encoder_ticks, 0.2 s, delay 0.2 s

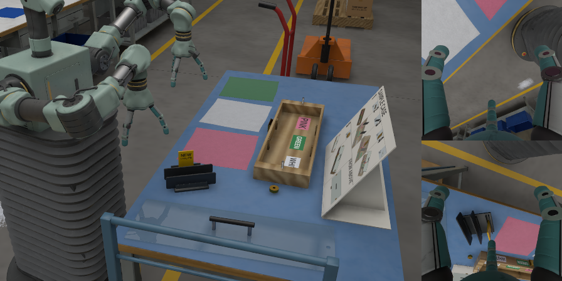R joints 99 11 -77 109 -122 126 146, 382 17 152, 0 0 -100, 0 100 0, 142, tips 0 -82 147, 71 41 147, -71 41 147. L joints 1 118 9 122 -92 100 -88, 320 410 189, 0 0 -100, 0 -100 0, 142, tips 0 82 147, 71 -41 147, -71 -41 147. Torso joints 264. Base. Camera 1141 -1010 831, -39 78 -49, 89 45 1
3169,2173,1175,3290,665,3482,3710,142,0,-82,147,71,41,147,-71,41,147,2054,3394,2156,3440,1006,3181,1049,142,0,82,147,71,-41,147,-71,-41,147,264,0,0,2048

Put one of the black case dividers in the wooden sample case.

3169,2173,1174,3288,665,3482,3709,142,0,-82,147,71,41,147,-71,41,147,2075,3382,2140,3440,1000,3185,1073,142,0,82,147,71,-41,147,-71,-41,147,264,0,0,2048
